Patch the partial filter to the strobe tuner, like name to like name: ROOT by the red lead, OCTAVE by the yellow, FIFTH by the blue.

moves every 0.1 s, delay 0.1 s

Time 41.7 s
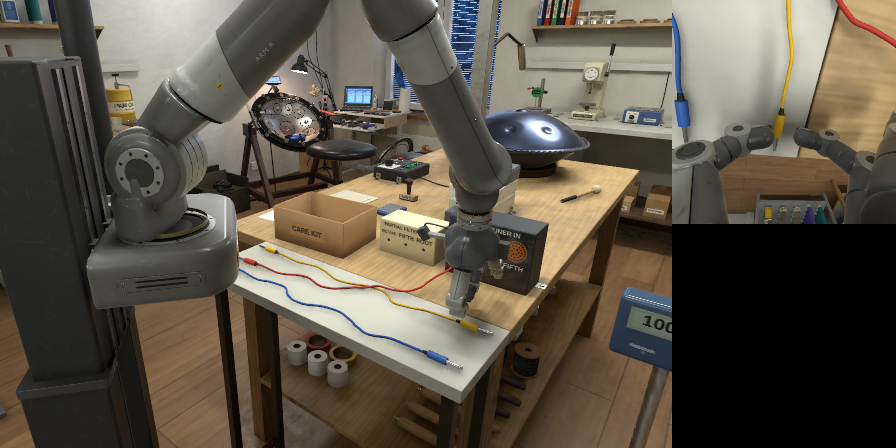C521 R565622445504600507559493580020t500477658i530622660m500521660r470623658e504476421

R500506500497508501500
hold
hold
hold
R500507501
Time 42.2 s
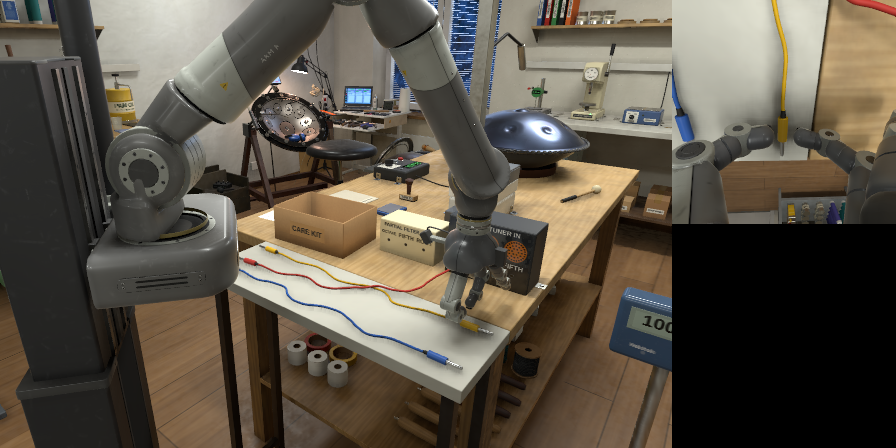C521 R565624445503600504565495576020t500477658i530622660m500521660r470623658e505477425

R500513501
R500515501
R500513501
R500510500
R500507500
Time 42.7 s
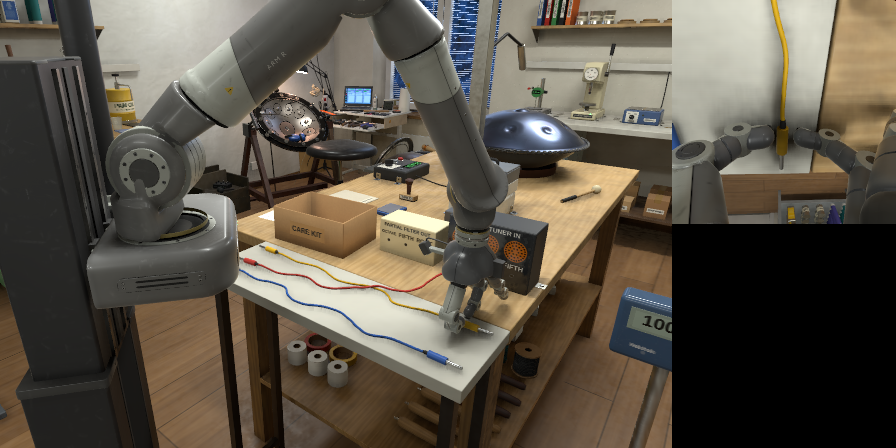C521 R565631445503600504565495576020t500477658i530622659m500521660r470624658e509481425

R500504500
R500502500t500504500i500503497m500496500r500501499
Rt500505500m500495500
hold
Rt500504500i500503497m500495500
